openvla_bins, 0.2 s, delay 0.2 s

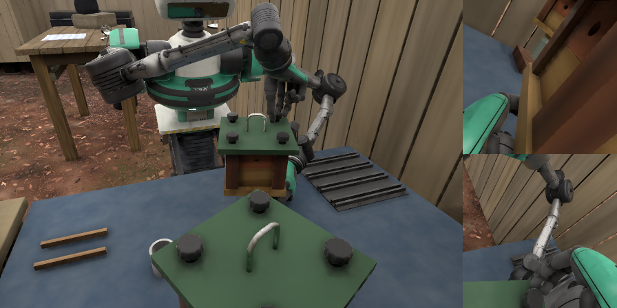R 108 -96 657, 0 86 51, 57 -42 70, 31, tips 15 24 125, 24 69 126, 6 70 126, -10 40 66, -21 39 59. L 63 101 719, -91 40 -9, -29 -49 82, 78, tips 15 2 124, 24 -91 125, 6 -91 126, -10 -43 56, -22 -42 51. Base. Camera 513, 0 -86 -51

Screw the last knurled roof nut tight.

128 128 128 128 111 118 83 128 128 128 128 128 128 128 128 128 128 128 128 128 128 128 128 128 128 128 128 128 169 128 128 128 128 128 128 128 128 128 128 128 128 128 128 128 128 128 128
